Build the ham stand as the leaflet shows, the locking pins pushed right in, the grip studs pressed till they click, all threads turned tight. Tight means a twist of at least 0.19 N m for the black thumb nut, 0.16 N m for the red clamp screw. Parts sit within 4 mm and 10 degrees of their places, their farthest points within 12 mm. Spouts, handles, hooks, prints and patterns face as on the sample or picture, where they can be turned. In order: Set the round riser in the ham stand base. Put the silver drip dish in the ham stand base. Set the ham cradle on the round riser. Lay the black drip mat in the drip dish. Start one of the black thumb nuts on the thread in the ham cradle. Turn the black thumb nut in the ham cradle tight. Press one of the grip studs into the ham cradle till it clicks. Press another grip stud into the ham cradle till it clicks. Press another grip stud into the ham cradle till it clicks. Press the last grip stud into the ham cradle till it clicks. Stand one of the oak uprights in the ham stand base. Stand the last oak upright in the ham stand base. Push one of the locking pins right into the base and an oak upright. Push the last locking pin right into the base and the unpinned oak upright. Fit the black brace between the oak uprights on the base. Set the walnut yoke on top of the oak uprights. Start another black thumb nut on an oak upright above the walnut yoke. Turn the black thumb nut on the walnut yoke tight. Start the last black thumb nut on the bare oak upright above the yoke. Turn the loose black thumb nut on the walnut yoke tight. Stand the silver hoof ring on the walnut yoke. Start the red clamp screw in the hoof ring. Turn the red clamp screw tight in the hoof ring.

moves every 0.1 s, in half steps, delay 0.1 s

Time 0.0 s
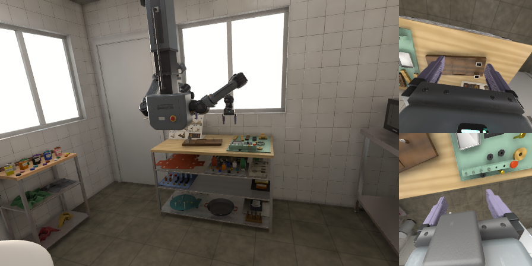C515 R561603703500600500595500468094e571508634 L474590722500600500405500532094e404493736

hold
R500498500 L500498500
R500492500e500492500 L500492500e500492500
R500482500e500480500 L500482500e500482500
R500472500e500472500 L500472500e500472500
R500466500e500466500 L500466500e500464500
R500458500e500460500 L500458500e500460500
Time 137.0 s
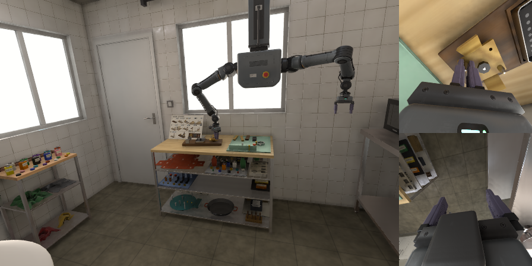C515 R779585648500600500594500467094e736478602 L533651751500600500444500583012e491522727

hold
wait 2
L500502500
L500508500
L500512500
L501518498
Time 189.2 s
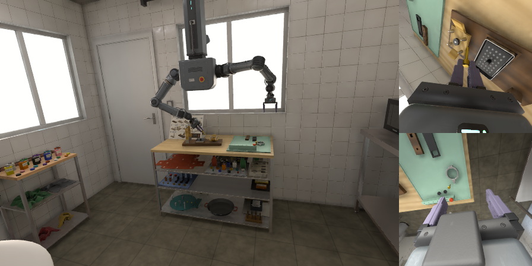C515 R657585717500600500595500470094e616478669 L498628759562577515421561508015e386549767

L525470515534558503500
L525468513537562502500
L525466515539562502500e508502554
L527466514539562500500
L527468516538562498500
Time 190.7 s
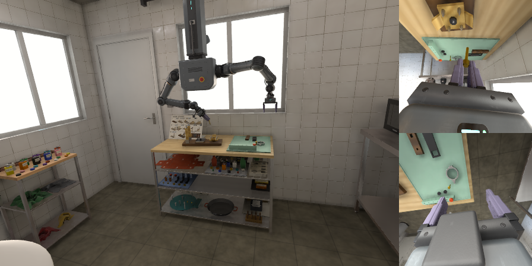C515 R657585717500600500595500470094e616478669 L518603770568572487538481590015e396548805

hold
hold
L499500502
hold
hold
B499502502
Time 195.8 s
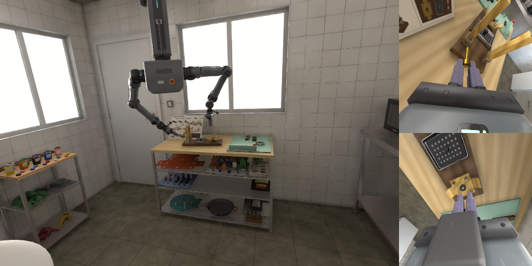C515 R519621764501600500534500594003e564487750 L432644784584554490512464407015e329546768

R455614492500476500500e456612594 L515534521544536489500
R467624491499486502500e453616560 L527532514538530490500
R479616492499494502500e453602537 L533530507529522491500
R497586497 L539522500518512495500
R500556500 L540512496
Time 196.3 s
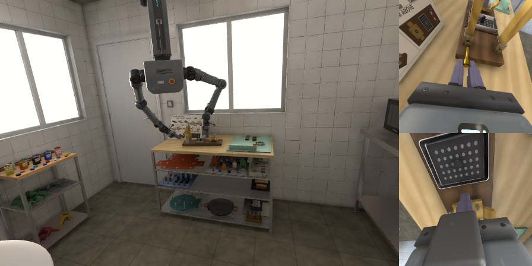C515 R510652762500600500518500598000e552515774 L438653788585550484483499402015e347550770

R500528500 L526506497
hold
R502500501
hold
hold
hold
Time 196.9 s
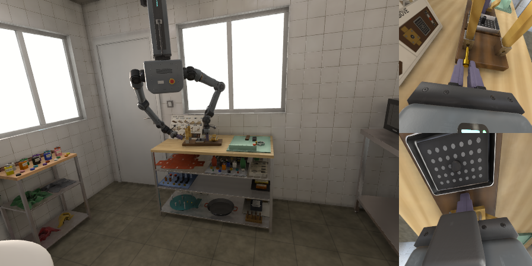C515 R510657762500600500518500598000e548521776 L443654787585550485482500402015e352552769

hold
R502500501
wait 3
R500502500
R500508500
R498512499
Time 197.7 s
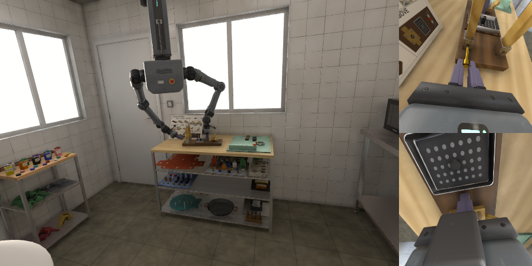C515 R510657762500600500518500598000e548521776 L443654787585550485482500402015e352552769

R498514499
R501514498
R500518500
R502522501
R500524500
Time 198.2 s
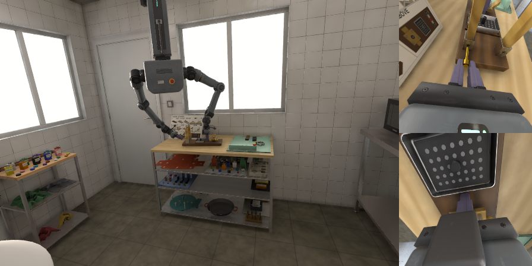C515 R510659762500600500518500598000e547523776 L443654787585550485482500402015e352552769

hold
hold
R502526499 L496500499
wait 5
L503500497
L510500494500502500500
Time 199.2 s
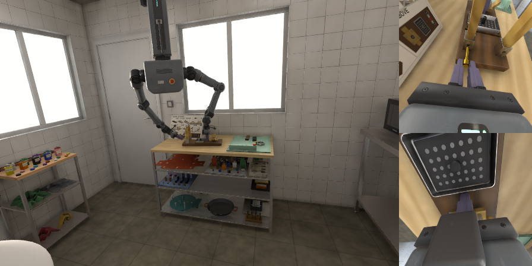C515 R510659762500600500518500598000e548523776 L443654787585550485482500402015e352552769

L512500495
L511498497
L512498493
L519496491501500498500
L530496489
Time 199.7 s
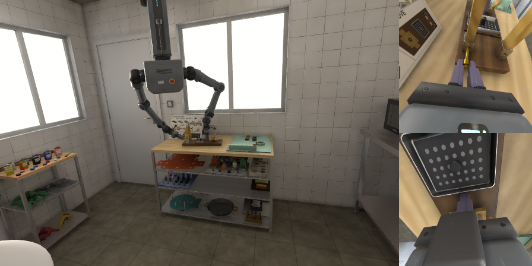C515 R510659762500600500518500598000e548523776 L445654787585550484481500402015e355552769

R500526500 L539494486499502496500
L539492486
hold
hold
hold
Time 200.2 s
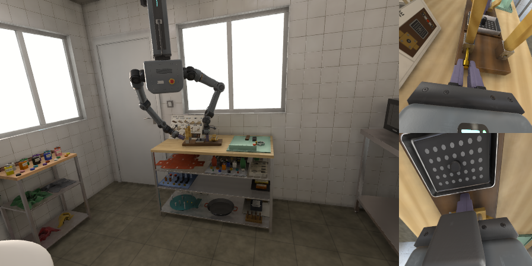C515 R510659762500600500518500598000e548522776 L447655787585551484481500402015e356553768

L531490486499500498500
L533490486499500502500
L537490485501500504500
L543490485501500502500
L552492483
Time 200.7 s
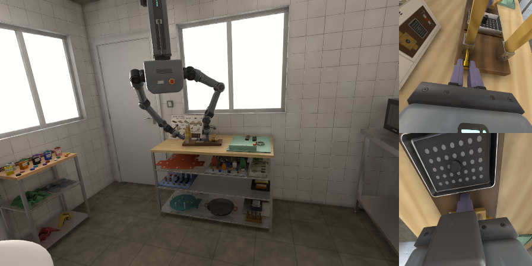C515 R510659762500600500518500598000e548522776 L448654786582556485482500402016e355551770

L559492483
L563492482
L563492482
L562490479500502494500
L557488480
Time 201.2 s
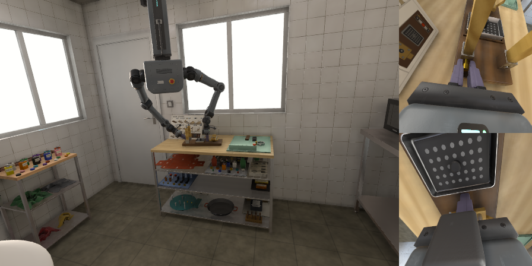C515 R510659762500600500518500598000e548522776 L456654785581556485482500402016e360552770

L551488481498502491500
hold
R500524500
hold
L538488481
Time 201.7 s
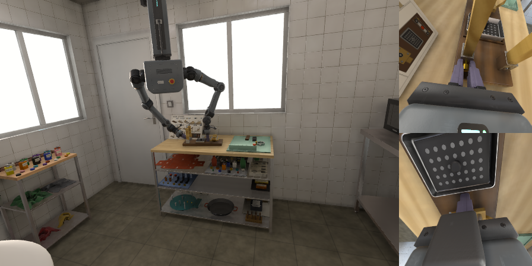C515 R511659762500600500518500598000e548522775 L458654785581556485481501402015e363552769

L527492485499500496500
R491526502 L515494490
L505498495499500498500
L496500499500500500511
L494502500
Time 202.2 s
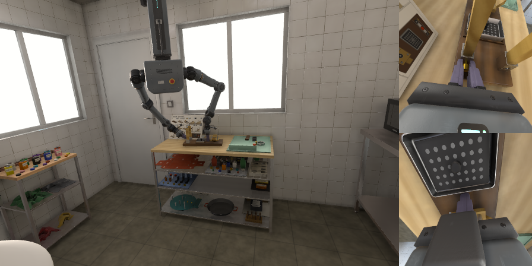C515 R511659762500600500518500598000e548522775 L458654785581556485481501402015e363552770

hold
R491528502
L494500498
hold
hold
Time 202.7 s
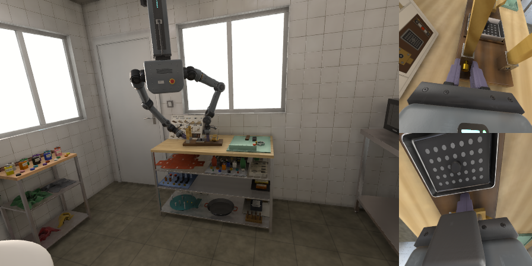C515 R511659762500600500518500598000e548522776 L458654785581556485481501402026e362552770

hold
hold
hold
L490502497
L488502499
L490502499
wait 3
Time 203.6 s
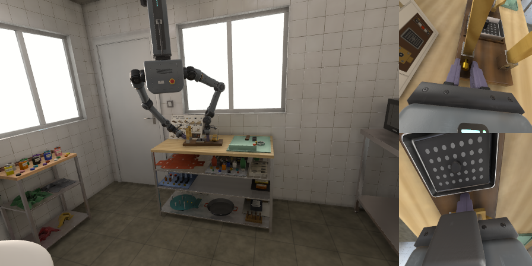C515 R511659762500600500518500598000e548522776 L457655785582556485481501402026e362552770

R489528503
R484530504
R482530505
R478530506
R476530506
R473530507
hold
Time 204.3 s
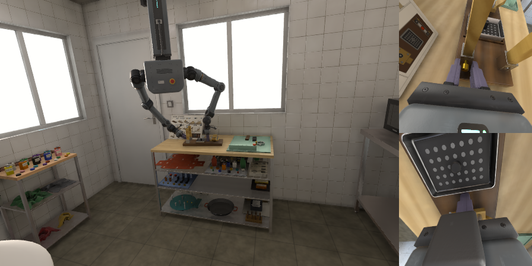C515 R511659762501600500518500598000e548523776 L458655785582556485481501402026e362552770

hold
hold
L472502503
L459502506499500502500
L459504506502500509500
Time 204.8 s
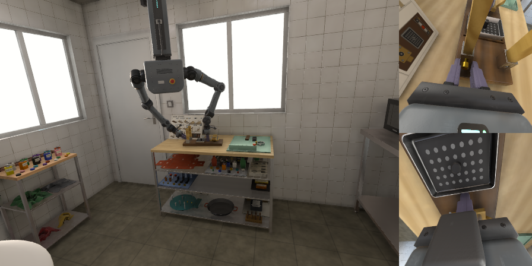C515 R511659762501600500518500598000e547523776 L455655785582556485481501402026e361552770

L470504502502502515500
L479504502503502519500
L481506503502500521500
L485504500502500517500
L488504499501502513500
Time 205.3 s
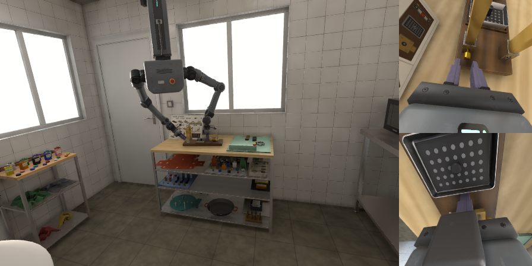C515 R511659762501600500518500598000e547523776 L451656786572567486481500402026e357547775

hold
L488502499501500502500
L488502499
L490500499499500502474
L492500500
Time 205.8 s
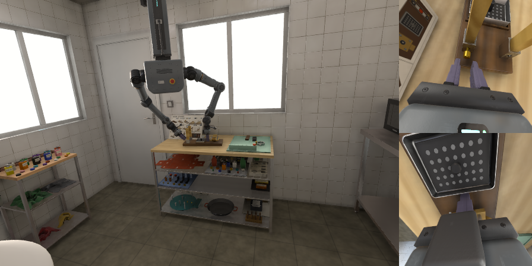C515 R511659762501600500518500598000e547523776 L450656786570570486480501402026e358546776

hold
hold
hold
hold
hold
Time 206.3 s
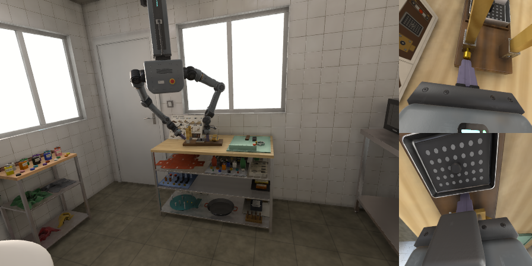C515 R511659762501600500518500598000e547523776 L451656786569571486480500402000e358546776

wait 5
L485502500
hold
hold
hold
L502498494501500498500
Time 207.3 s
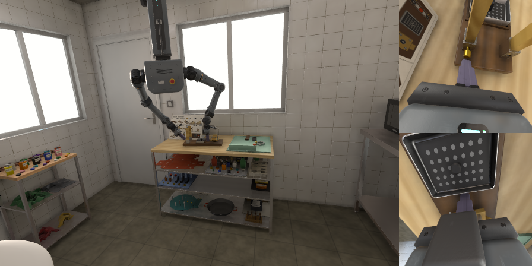C515 R511659762501600500518500598000e547523776 L450656787569571486480500402000e358546776

L511496491
L515494490499500498500
L523492490497500495500
L535492485
L546492481
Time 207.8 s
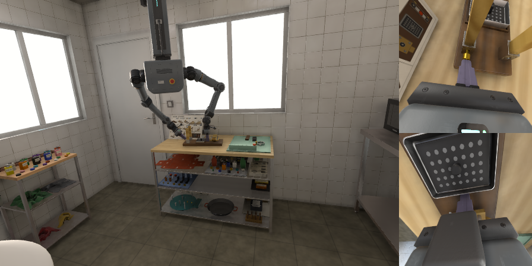C515 R510659762501600500518500598000e547523776 L452655786570570486481500402000e359546776

L551492481500502494500
L546490481498502491500
R480528505 L547488480
hold
hold
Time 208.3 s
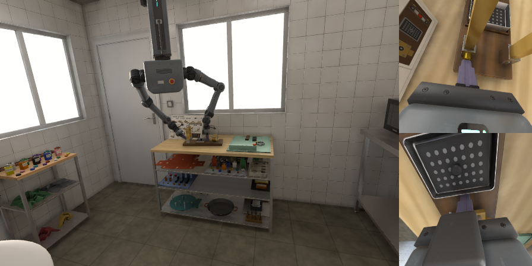C515 R510659762501600500518500598000e548522776 L454656786570570487481500402000e361547775

R484526504 L534492482500502494500
R489524503 L522494487499502496500
R495516503 L508498494499500498500
R500508500 L496500499
R500492500 L484500504501500498500
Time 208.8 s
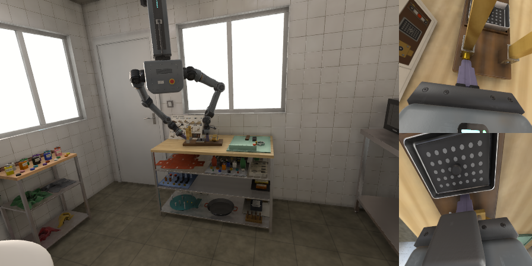C515 R510659762500600500518500598000e548522776 L454655785570570486481500402000e361547776

R500476500 L476500506
R499478502 L484498506
L496500501
hold
hold
hold
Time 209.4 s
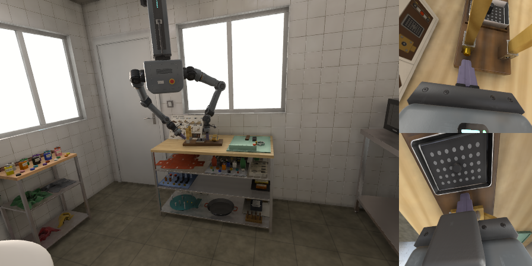C515 R510655762500600500518500598000e550519775 L451655786570570487481500402000e358546776

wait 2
L504502499
R501504498 L508502500
hold
R500502500
hold
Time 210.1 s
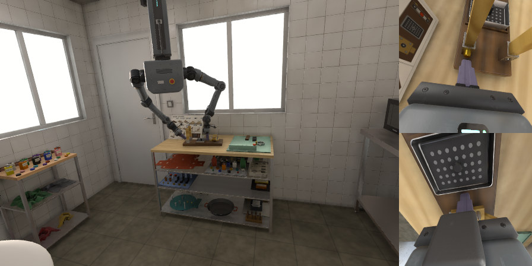C515 R510655762500600500518500598000e550520775 L452655786570570487481500402000e359546776

L500502500
R500498500 L500500500
R500482500 L494486500499498502500
R502462501 L489470503499496502531e463486513
R507444504500498500500 L497444503500494500500
R517432505500496500540 L508418500500492500500
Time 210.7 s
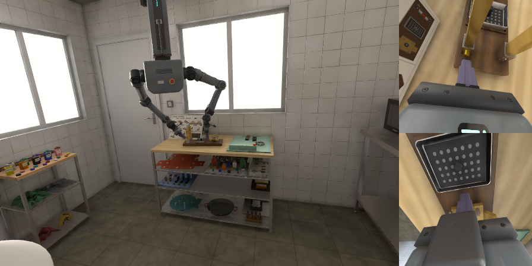C515 R511651762500600500518500598000e552516774 L450652786570571487482500402000e355545777

R542426512500492500500 L515400498499488502500
R564426515500488500500 L518394496499486502500
R574428518500486500500 L522392496500486500500
R574430518500486500500 L524394496500482500500
R574430518500486500500 L526400495500478500500
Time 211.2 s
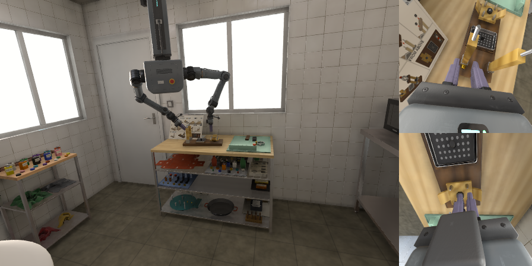C515 R523631765500600500510500600018e561494762 L454625786570571496494500400031e342534785

R576430518500486500500 L529412493500478500500
R576430518500488500500e503428435 L526436495500482500500
R578430519500488500500e497436433 L519462497500486500500
R576430518500486500500 L511482499
R576430518500486500500 L502496499500498500500
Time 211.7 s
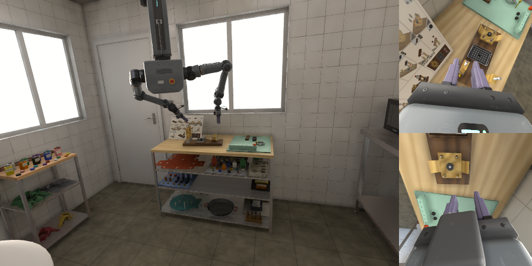C515 R544612771500600500497500600040e563473744 L461604785570571509512500401031e340529787

R576430518500486500500
R576432518500486500500
R572434517500488500500
R562440517500488500500e489474478
R546456513500490500500 L500500500
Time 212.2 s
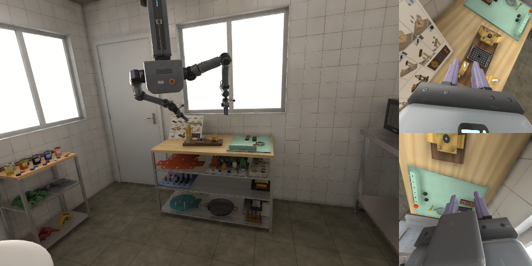C515 R564592775500600500484500599040e560460734 L461604784569571509513500401031e340529787

R531472508
R515486504498498499500
hold
R500502500500500500500
hold
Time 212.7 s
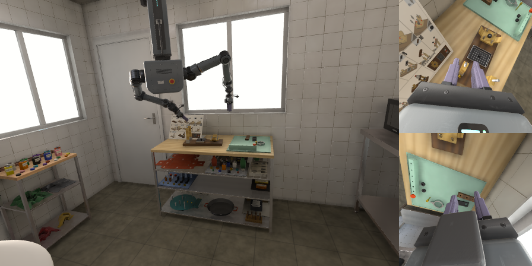C515 R572585778500600500479500598040e558457732 L461604784569571509513500401031e340529787

hold
B500499500
B499496497
B497489493
B494481488
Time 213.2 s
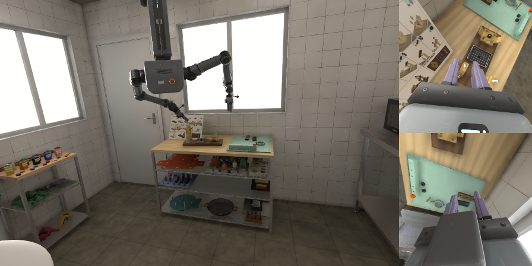C515 R573585777500600500480500598040e559457732 L462604784569571509512500401031e341529787

B492473484
B489466479
B487460475
B485454472
B484448468
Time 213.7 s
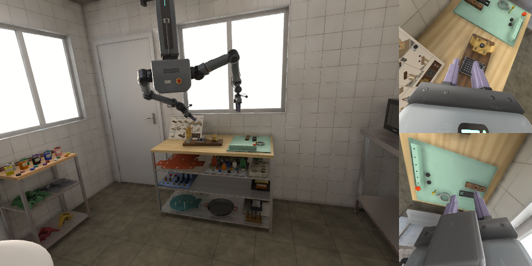C515 R596585763500600500487500599040e576457721 L486604779570571503505500400031e362529791

B482444465
B480440463
B479437461
B479435459
B478434459
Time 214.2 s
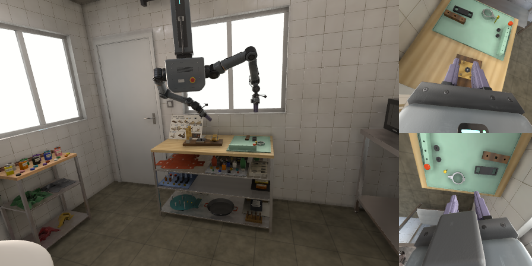C515 R634585733500600500501500600040e607457695 L527604764570571494491500400031e405529793

B478434459
B478434459
B479436460
B480438461
B481442463
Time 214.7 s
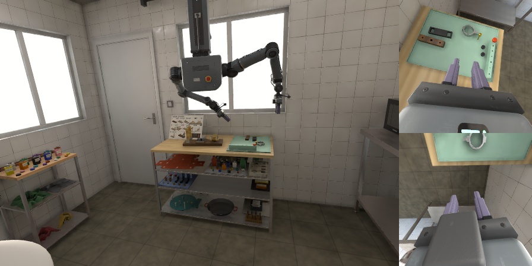C515 R671585694500600500517500599040e639457660 L571604741568571483475500403031e455529789

B482446466
B484450469
B486456473
B488462477
B490469481
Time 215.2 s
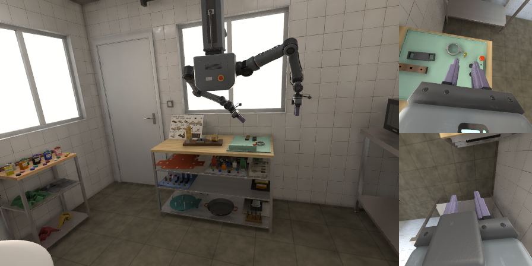C515 R695585660500600500529500596040e660457629 L601604719565571475464500407031e493529780

B493476485
B495484490
B497492495
hold
hold
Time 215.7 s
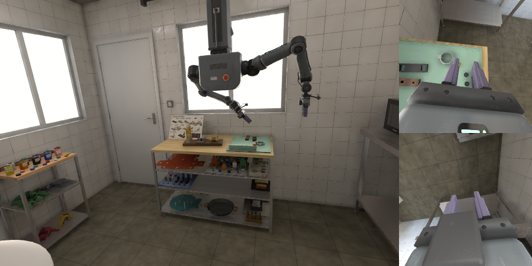C515 R702585648500600500533500595040e667457616 L611604711564571472460500408031e508529775

hold
R500500500
hold
hold
L502518501500498500500
L506540502
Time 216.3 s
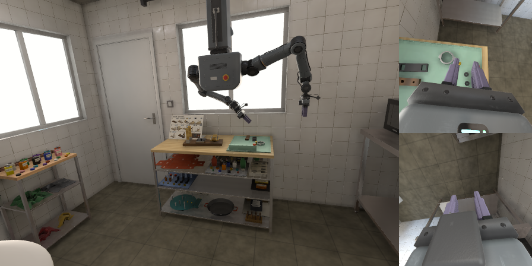C515 R702585648500600500532500595040e667457616 L610604711564571472460500408031e508529775

L508564500500496500500
L510582501500494500500
L513594499501494498500
L512598501501492498500
L512594501498492499500
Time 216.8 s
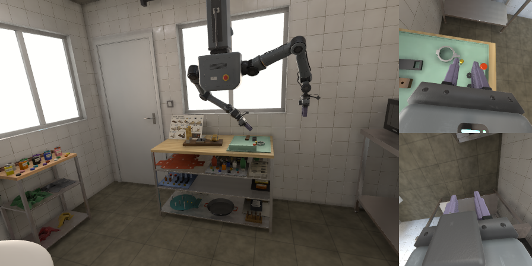C515 R702585648500600500532500595040e667457616 L613625711566571475465500407031e510539768

L515586500500494500500
L517562498
L516536496500498500500
L509516498
L502506499
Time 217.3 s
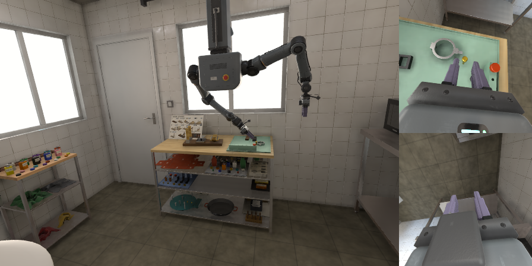C515 R702585648500600500532500595040e667457616 L617642711567571477468500405031e516548756

hold
hold
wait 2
L499498502
hold
hold
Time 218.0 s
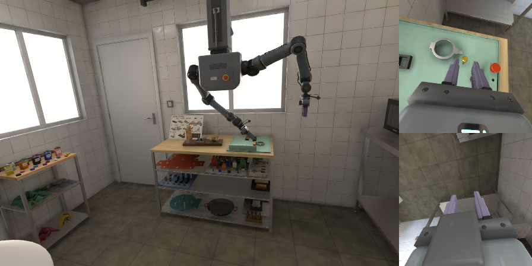C515 R702585648500600500532500595040e667457616 L617642711567571478468500405031e516548755

hold
L507510498
L518520495
L528528489
L532532490501500498500
L527528491
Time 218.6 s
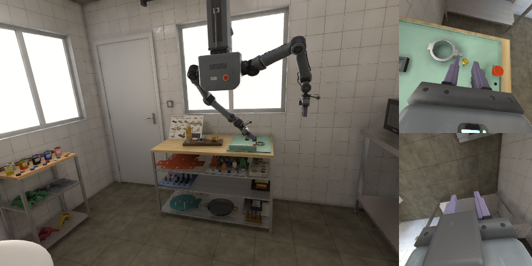C515 R702585648500600500532500595040e667457616 L621646710567571478468500405031e520550750

L521520493
L509512496
L502504501
hold
L500498500500500500469
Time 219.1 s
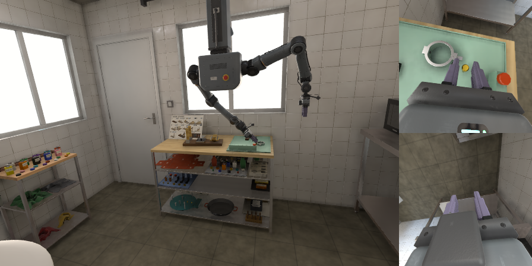C515 R702585648500600500532500595040e667457616 L625651709567570478468500405031e524552743

L500500500
hold
hold
hold
hold
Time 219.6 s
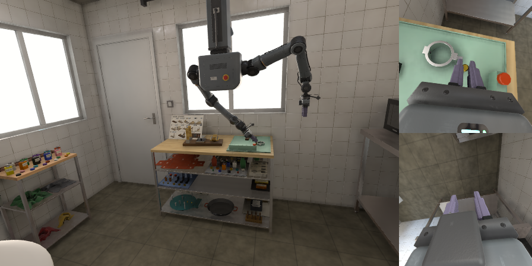C515 R702585648500600500532500595040e667457616 L625651709567570478468500405015e524552743

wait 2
L498478499e488498515
R500498500 L493458502498498501500
R498486508 L468456512491488504500
R495476517500500500460 L439462519480480505500
R484488543 L408464525471470509500
